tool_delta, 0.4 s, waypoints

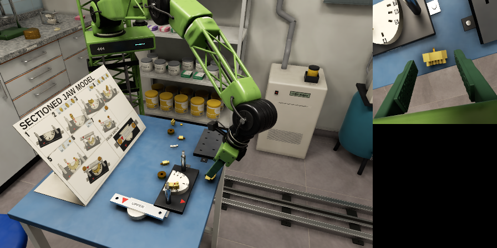R 83 603 621, -39 91 16, 38 0 92, 60. Base. Camera 1513, 0 57 82, 100 1 0

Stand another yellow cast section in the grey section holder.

R489498531490500519500 B500500500
